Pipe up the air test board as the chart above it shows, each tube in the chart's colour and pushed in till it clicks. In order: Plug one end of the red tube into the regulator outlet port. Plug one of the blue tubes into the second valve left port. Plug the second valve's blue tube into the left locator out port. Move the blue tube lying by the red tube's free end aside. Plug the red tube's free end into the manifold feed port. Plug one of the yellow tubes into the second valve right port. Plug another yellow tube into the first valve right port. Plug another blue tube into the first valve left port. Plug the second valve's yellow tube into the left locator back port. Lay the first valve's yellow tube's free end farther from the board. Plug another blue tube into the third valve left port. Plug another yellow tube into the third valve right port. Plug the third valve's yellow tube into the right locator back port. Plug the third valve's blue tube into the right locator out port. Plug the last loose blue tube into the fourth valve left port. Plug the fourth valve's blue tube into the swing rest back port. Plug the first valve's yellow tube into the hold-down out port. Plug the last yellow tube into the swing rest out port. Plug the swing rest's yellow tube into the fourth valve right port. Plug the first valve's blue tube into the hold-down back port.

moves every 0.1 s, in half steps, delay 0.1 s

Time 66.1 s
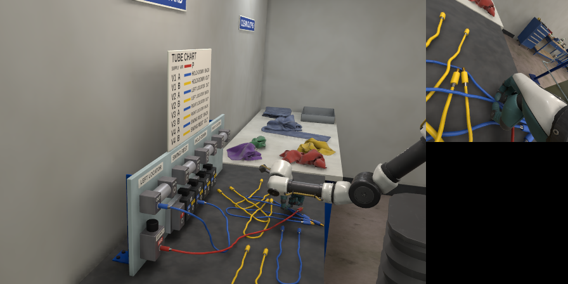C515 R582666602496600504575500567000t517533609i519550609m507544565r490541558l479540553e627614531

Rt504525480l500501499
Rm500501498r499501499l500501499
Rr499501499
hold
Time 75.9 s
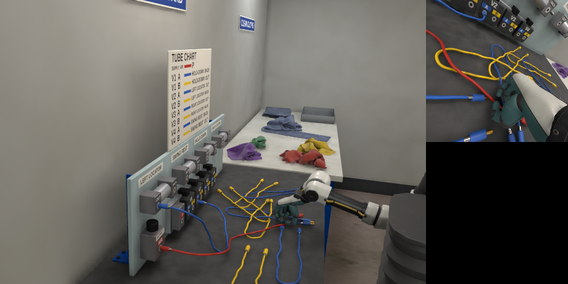C515 R573669572495600495428500569002t517535606i518559608m506543575r490540566l479539559e658631512

Rt500501500i501494499
Rt500502500i500495500
Rt500503500i500495500
Ri501495499
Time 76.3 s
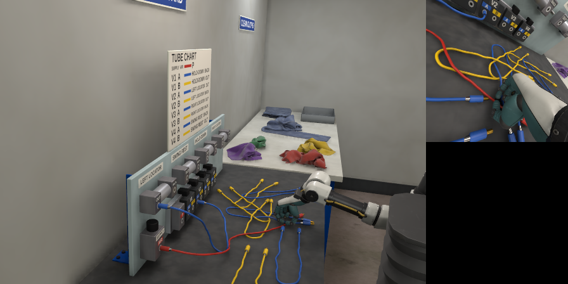C515 R573669572495600495428500569000t517537606i519553608m506543575r490540566l479539559e658631512

Rt500503501i501495499
R499496497i501495499
R499488497t500504500
R498480499t500505500
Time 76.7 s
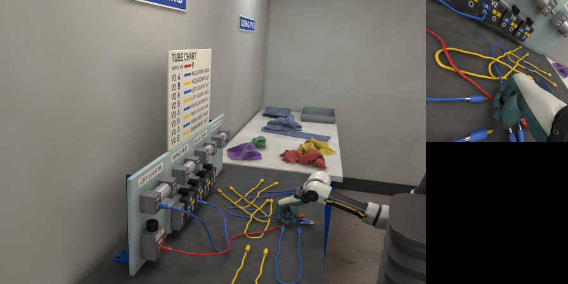C515 R573668572496600495428500569000t517538607i520550608m506543575r490540566l479539559e658632512

R498472499
R498468499t500506499
R501474498t501506499
R501484498t501507499
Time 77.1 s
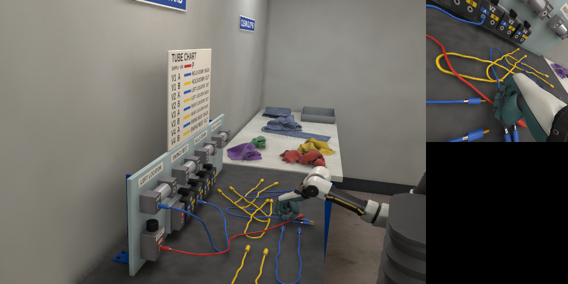C515 R573664572495600495428500569000t517540608i520551609m506543575r490540566l479539559e657631513

R501492498t501505498i500498498
Rt501502498i500500499m500500498r500500499l500500499
Ri500500498m500500499
Rt501502498i501498498
Rt501503498i501497498m500500499r500500499
